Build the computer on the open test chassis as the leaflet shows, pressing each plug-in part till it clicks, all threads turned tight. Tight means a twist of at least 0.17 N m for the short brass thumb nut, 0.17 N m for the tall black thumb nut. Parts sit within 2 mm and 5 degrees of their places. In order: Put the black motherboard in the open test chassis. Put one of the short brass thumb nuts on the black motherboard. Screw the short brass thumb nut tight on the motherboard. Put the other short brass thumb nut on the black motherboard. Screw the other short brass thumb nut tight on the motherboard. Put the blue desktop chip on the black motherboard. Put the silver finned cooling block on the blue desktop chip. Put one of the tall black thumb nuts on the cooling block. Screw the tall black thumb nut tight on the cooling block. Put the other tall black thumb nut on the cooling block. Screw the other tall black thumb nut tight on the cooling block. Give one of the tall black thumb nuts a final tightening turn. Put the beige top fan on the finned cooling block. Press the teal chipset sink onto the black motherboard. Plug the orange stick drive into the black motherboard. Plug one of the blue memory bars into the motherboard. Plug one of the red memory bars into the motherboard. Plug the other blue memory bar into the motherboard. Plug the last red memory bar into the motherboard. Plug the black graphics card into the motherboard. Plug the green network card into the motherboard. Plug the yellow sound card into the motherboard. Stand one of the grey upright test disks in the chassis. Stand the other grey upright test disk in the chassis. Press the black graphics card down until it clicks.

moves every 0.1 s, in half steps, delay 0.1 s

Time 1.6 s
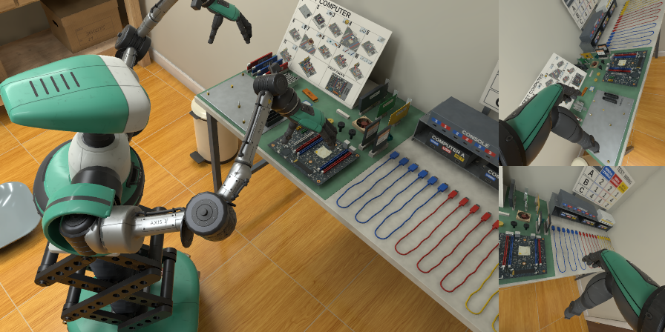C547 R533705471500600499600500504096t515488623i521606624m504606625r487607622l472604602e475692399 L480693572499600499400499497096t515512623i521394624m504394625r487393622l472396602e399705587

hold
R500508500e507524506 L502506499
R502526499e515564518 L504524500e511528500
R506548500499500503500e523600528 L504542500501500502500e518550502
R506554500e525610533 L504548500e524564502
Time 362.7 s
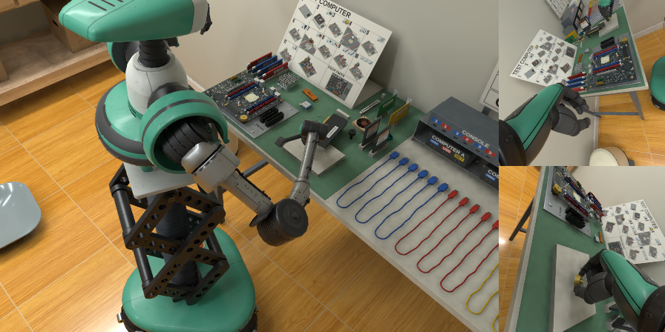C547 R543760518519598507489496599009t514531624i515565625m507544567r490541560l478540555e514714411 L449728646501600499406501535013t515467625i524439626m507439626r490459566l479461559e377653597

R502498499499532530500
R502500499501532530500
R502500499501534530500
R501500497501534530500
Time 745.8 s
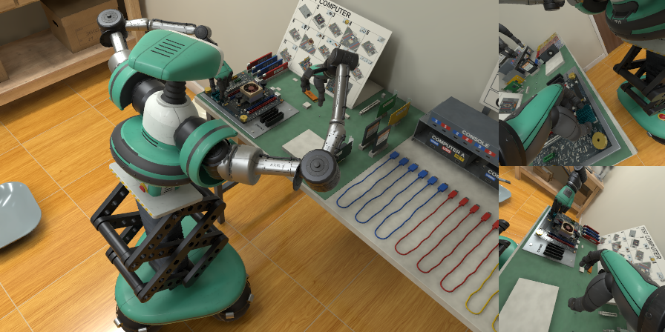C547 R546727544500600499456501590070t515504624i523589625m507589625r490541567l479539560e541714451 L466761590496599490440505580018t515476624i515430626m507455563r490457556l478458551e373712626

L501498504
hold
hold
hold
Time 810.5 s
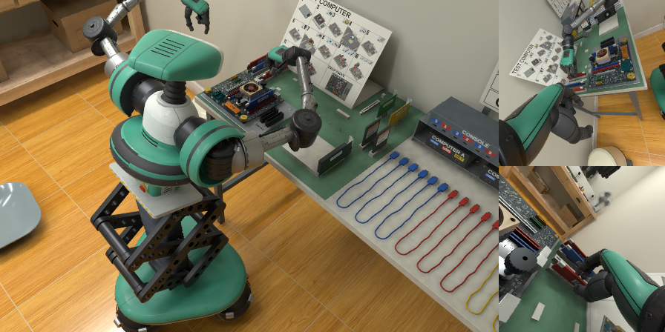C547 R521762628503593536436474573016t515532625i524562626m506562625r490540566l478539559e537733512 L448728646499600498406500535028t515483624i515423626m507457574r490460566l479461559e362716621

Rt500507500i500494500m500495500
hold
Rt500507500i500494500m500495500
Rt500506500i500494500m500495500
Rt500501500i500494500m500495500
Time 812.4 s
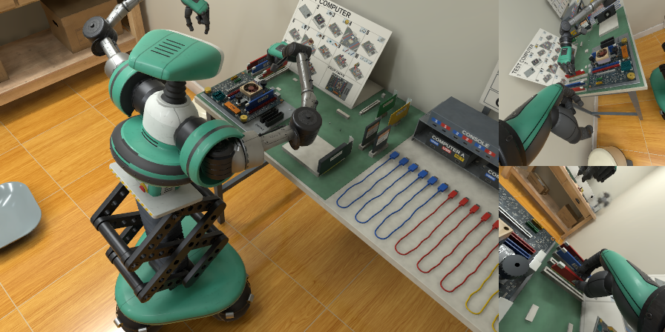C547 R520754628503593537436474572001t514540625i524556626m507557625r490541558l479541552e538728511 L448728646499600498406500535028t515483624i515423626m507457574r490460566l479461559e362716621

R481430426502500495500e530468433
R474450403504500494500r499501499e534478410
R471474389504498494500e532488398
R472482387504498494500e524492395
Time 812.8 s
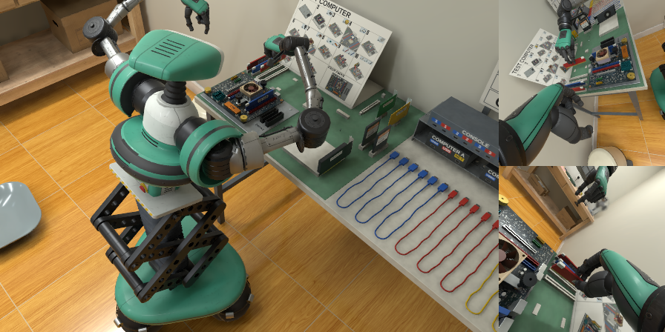C547 R516742612506592539436474572001t514540625i524556626m507557625r490542556l478542551e544723494 L448728646499600498406500535028t515483624i515423626m507457574r490460566l479461559e362716621

R472484387504498494500e516494396
R470488387502498493500e509496398
R471502395502498493500e502502403
R475524411e497510412
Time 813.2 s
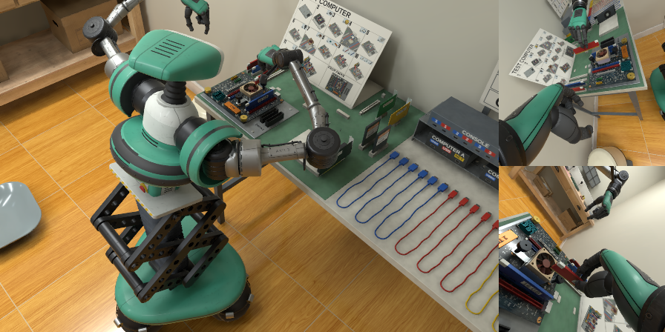C547 R510739586511590543433475570001t514540625i524555626m507557625r490542556l478542551e547722472 L448728646499600498406500535028t515483624i515423626m507457574r490460566l479461559e362716621

R484546434501500497500
R492560460
R496558482
R499542496
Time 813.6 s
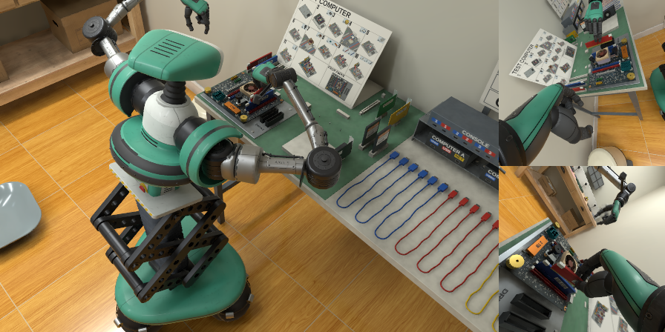C547 R507748577512589544433475570001t514540625i524555626m507557625r490542556l478542551e545726462 L448728646499600498406500535028t515483624i515423626m507457574r490460566l479461559e362716621

R500522500
R500508500
hold
hold
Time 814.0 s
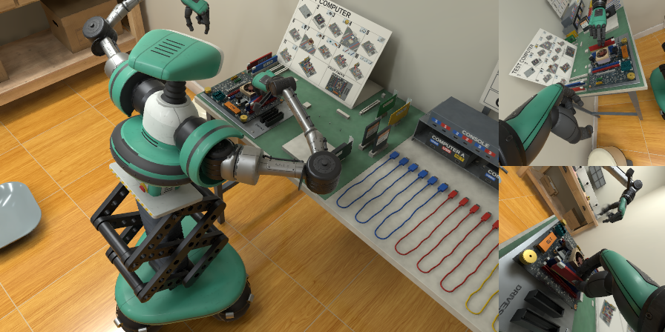C547 R507753577512589543433475570001t514540625i524555626m507557625r490542556l478542551e545727461 L448728646499600498406500535028t515483624i515423626m507457574r490460566l479461559e362715621

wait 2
R497500499
R497502499500502500500
R498506501503504501500
R500508500503506503500
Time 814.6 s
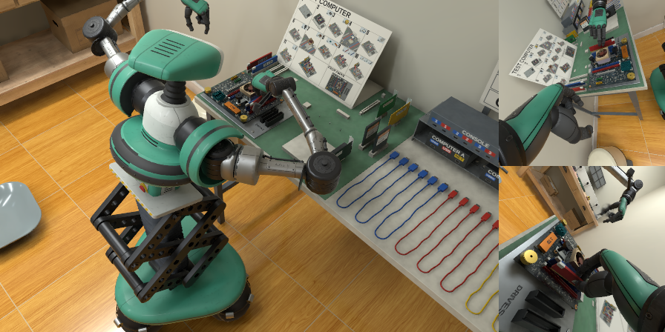C547 R507753577512589543434475571001t514540625i524555626m507557625r490542556l478542551e545727461 L448728646499600498406500535028t515483624i515423626m507457574r490460566l479461559e362715621

R500508500503506503500
R500508500
R497508499
R497506499
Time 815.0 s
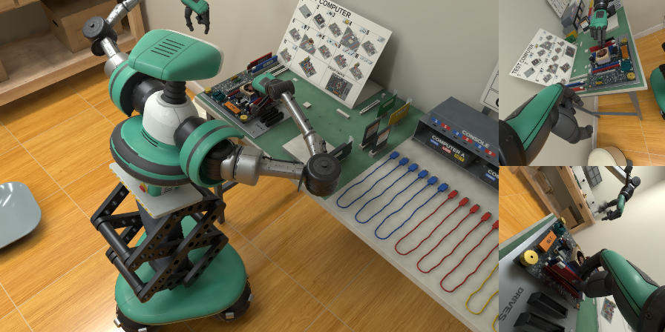C547 R507755577512589544436473572001t514540625i524555626m507557625r490542556l478542551e545728460 L448728646499600498406500535028t515483624i515423626m507457574r490460566l479461559e362715621

R497504497
R496504495
R496502495498500501500
R496500495
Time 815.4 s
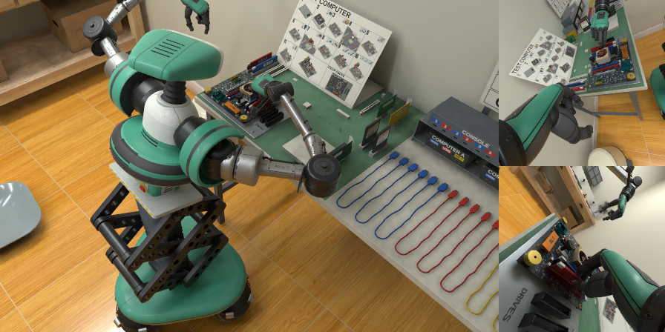C547 R506756576512589544436473572001t515540625i524556626m507557625r490542556l478542551e545729460 L448728646499600498406500535028t515483624i515423626m507457574r490460566l479461559e362715621

R497500499497500503500
R500504500494500507500
R501506502493500509500t503516494i497491496r500501499
R503508501492500512500
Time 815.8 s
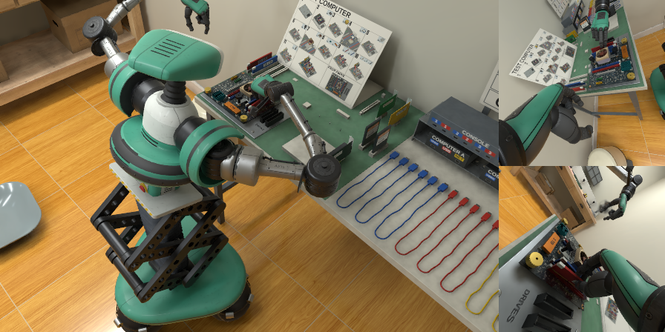C547 R506757576509591541437473573001t514540625i524556626m507557625r490542556l478542551e545729461 L448728646499600498406500535028t515483624i515423626m507457574r490460566l479461559e362715621

R503506501491500510500
R501506502493500509500
R501504502494500507500
R503504501496500506500
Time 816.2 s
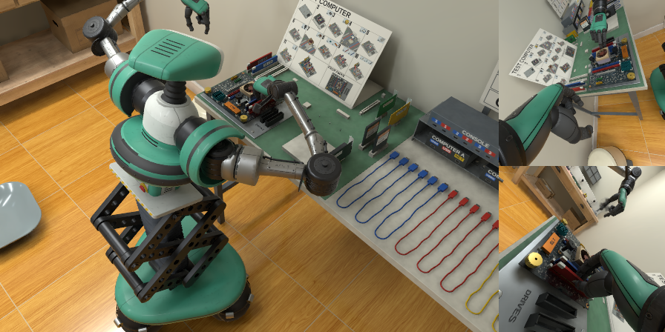C547 R507758576503593536439473575001t514540624i523555625m507557625r490543556l478542551e545730462 L448728646499600498406500535028t515483624i515423626m507457574r490460566l479461559e362715621

R503506501e501494502
R503506501500500500500
hold
R503506501499500498500
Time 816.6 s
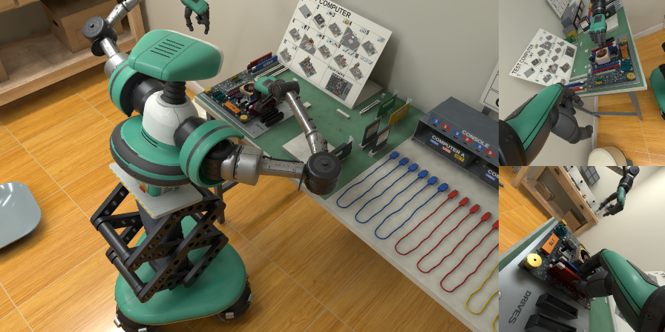C547 R507758576502593536439473575001t514540624i523555625m507557625r490543556l478542551e545729462 L448728646499600498406500535028t515483624i515423626m507457574r490460566l479461559e362716621

hold
hold
R504506499t502508498i500496499m500496499
R504504499t499500500i500499500m500499500
R505502496t500499500i500501500m500501500
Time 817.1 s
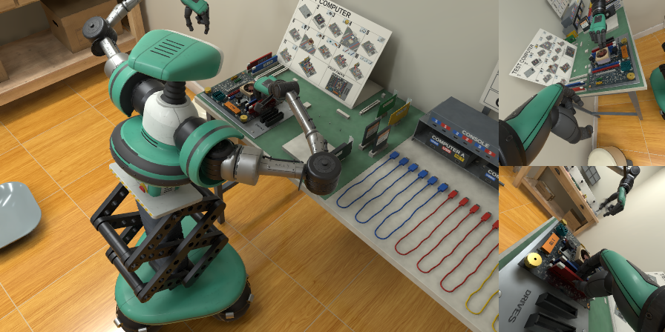C547 R507758576502593536439473575003t514539625i524556626m507557625r490543556l478542551e545729462 L448728646499600498406500535028t515483624i515423626m507457574r490460566l479461559e362716621

R505498496t500498500i499502500m500502500
R505494496i499502499m500502499
R504488499t500497499i499502499m500502499
R502482499t500497500i500502499m500502499
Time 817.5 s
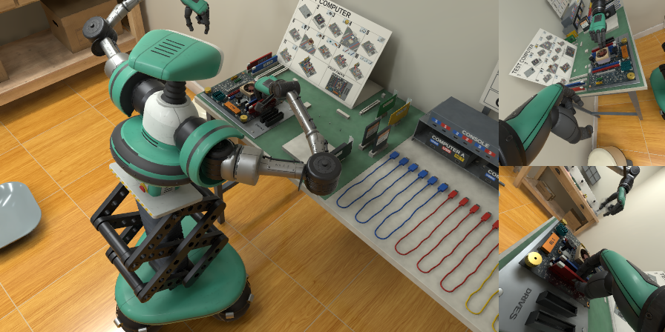C547 R508758576502594535439473575009t514538625i523560626m507562625r490543556l478542551e545728462 L448728646499600498406500535028t515483624i515423626m507457574r490460566l479461559e362716621

R501480497t500501500i500497499m500497499
R503482497495498504500
R504488499491496505500t501500500i500496500m500496500r500499502l500499501
R504494500488496507500m499497501r500498506l500498505
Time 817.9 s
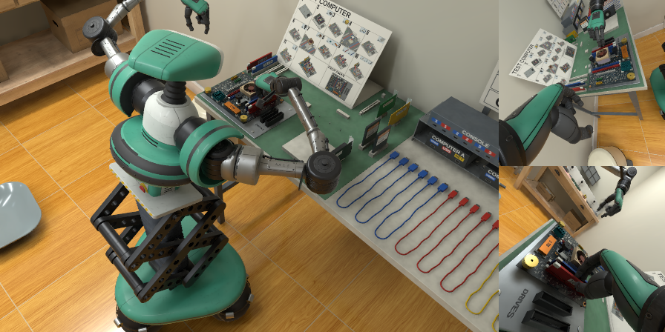C547 R508754575499595532439475575006t514537625i523557625m507558625r490542557l478541551e546728463 L448728646499600498406500535028t515483624i515423626m507457574r490460566l479461559e362716621

R504498500486494509500t501499500i501499501r500499505l500499504
R503498501486494509500r500499503l501499506
R503500503485494510500r500500502
R503500503485494510500r500500502l501499504
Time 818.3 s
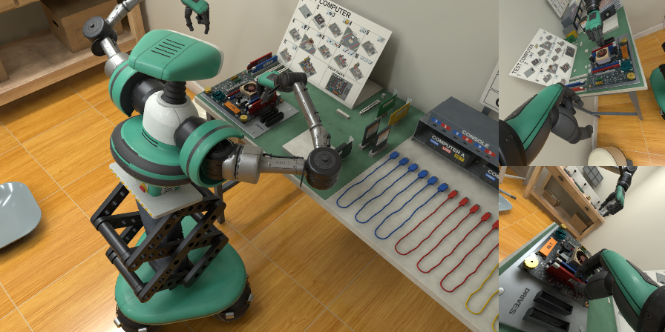C547 R509754575491597521437478575005t515537625i524557626m506557625r490541562l479539558e546728467 L448728646499600498406500535028t515483624i515423626m507457574r490460566l479461559e362716621

R503500503486494509500r500500502l500500502
R501500502489496506500r500500502
R501500502493498505500r500500502
Rr500500502
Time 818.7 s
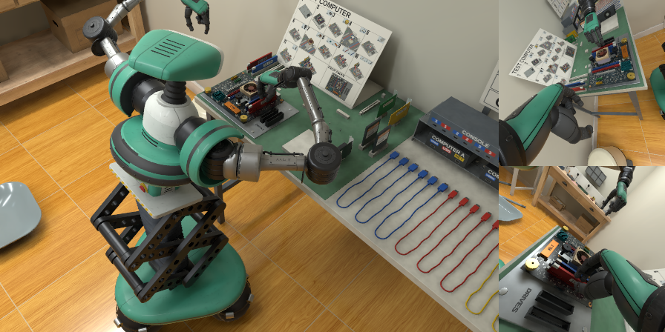C547 R509754576487598515436480574005t515537625i524557626m506557625r490541564l478539559e547728471 L448728646499600498406500535028t515483624i515423626m507457574r490460566l479461559e362716621

R502500499498500501500
Rr500499501
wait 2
R498502501
R497508499
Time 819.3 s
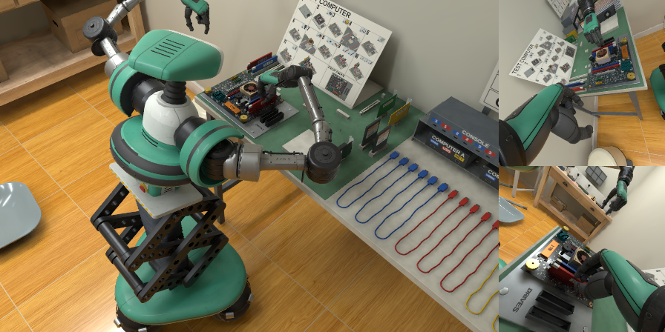C547 R509754576486598514436480575005t515537625i524557626m506557625r490540566l478539559e547728472 L448728646499600498406500535028t515483624i515423626m507457574r490460566l479461559e362716621

R497512499
R498514501
R500516500
R500520500500500500500i500501500
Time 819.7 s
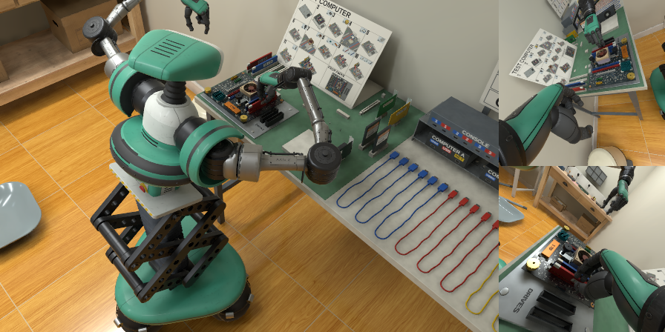C547 R508756576486598515436480574004t515537625i524556626m506556625r490540566l478539559e547729471 L448728646499600498406500535028t515483624i515423626m507457574r490460566l479461559e362716621

R502520499i500501500
R502522499m501502501
R502524499i500502500
hold
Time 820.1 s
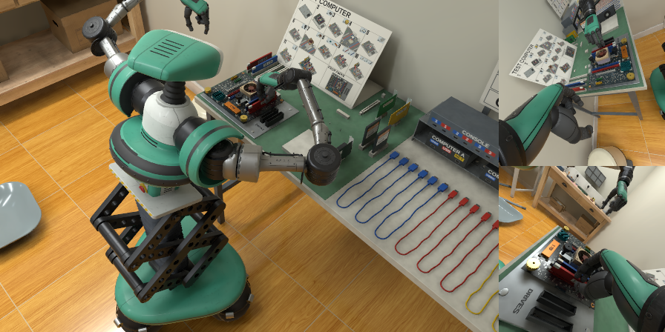C547 R508756576486598516437479574005t515537625i524556625m506556624r490540566l478539559e547729471 L448728646499600498406500535028t515483624i515423626m507457574r490460566l479461559e362716621

Rm500502502
Rm500502502
R502524499i500501501
Rm501503503
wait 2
Rm500503503 Li500499500m499500501
R500524500 Lt500507501i501492501m499499511
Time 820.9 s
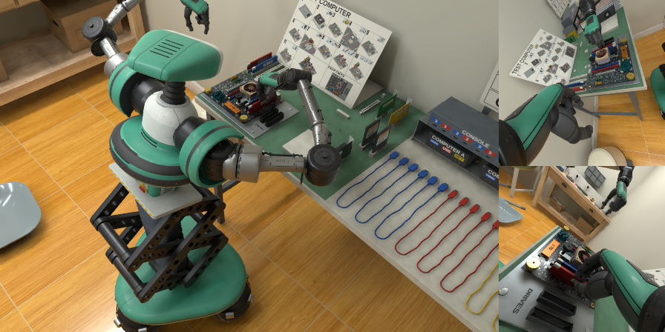C547 R508756576486598516437478574005t515537625i524557625m507556625r490540566l478539559e547729471 L448728646499600498406500535028t515483624i515423626m506457574r490460566l479461559e362716621

Lt500517501i504485501m498486534
Ri500502501m500504503 Lt500525499i505476499m499463546
Lt500522498i506479498m501443537
Li505487498m502451517
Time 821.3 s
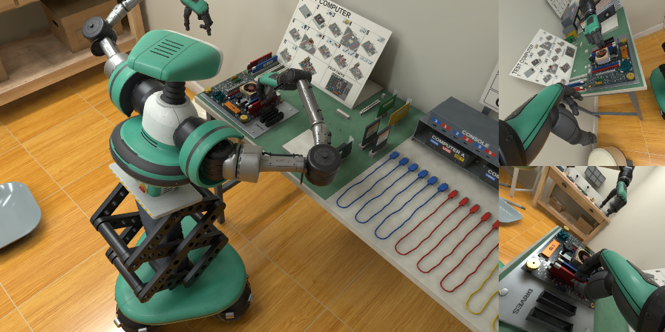C547 R508756576486598516437478574005t515537625i524556625m506556625r490540566l478539559e547729471 L448728646499600498406500535081t515507624i520399625m505423623r490460566l479461559e362716621

Rm501505503
Lm500489499
hold
hold
